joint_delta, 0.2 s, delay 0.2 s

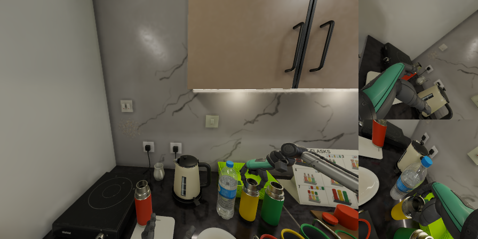R joints 70 51 -59 75 92 -67 -32, 590 -267 194, 0 0 -100, 67 74 0, 38, tips 15 21 124, 24 75 125, 5 74 125, -10 40 61, -21 40 55. L joints 0 16 -62 127 -85 -92 159, 366 58 227, 99 -17 0, -17 -99 1, 96, tips 15 12 123, 21 -106 124, 4 -106 125, -13 -107 122, -28 -104 102. Torso joints 347. Base. Head 6 11. Camera 111 9 596, 97 10 -23, 10 -100 0

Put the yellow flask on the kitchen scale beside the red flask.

R583498524511505407546486t501522495i499488498m501490497r500501496l500500497 L500500500499500500501500t500500500i500500500m500500500
